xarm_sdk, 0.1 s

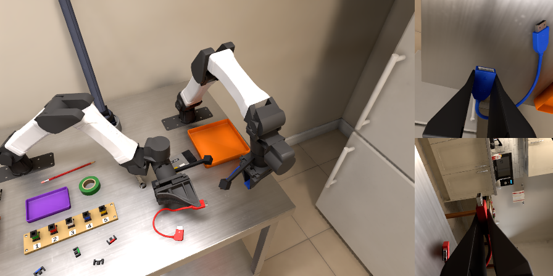R 483 162 907, 100 1 -4, 4 1 100, 8. L 476 330 896, -4 17 -98, -99 -12 2, 21. Camera 871 10 1601, -63 29 -72, 42 91 0
right.set_servo_cartesian([483.1, 161.8, 906.8, 92.1, 0.8, 90.7])
right.set_gripper_position(94)
left.set_servo_cartesian([475.9, 329.5, 895.8, 179.1, 10.2, -83.2])
left.set_gripper_position(243)

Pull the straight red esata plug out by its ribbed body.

right.set_servo_cartesian([474.6, 148.8, 910.8, 92.1, -0.2, 97.5])
right.set_gripper_position(43)
left.set_servo_cartesian([494.3, 322.7, 870.0, 178.8, 3.3, -82.2])
left.set_gripper_position(190)
